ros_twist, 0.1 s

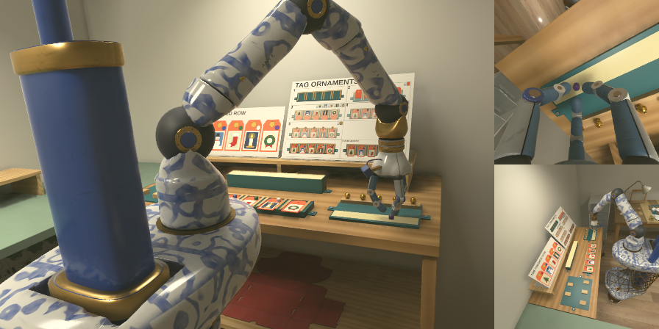R 432 -327 889, -1 0 -100, 87 50 -1, 21, tips 0 -19 147, 16 9 146, -16 9 147. Base. Camera -490 -428 1248, 85 47 -24, 46 -88 -9

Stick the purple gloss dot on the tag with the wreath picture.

twist: {linear: {x: 0.002, y: -0.001, z: -0.055}, angular: {x: 0.00, y: 0.00, z: 0.00}}
gripper: {position: 0.021}
thumb: {thumb_x: 0.000, thumb_y: 0.000, thumb_z: 0.000}
index: {index_x: 0.000, index_y: 0.000, index_z: 0.000}
middle: {middle_x: 0.000, middle_y: 0.000, middle_z: 0.000}
cmd_vel: {linear: {x: 0.000, y: 0.000}, angular: {z: 0.00}}
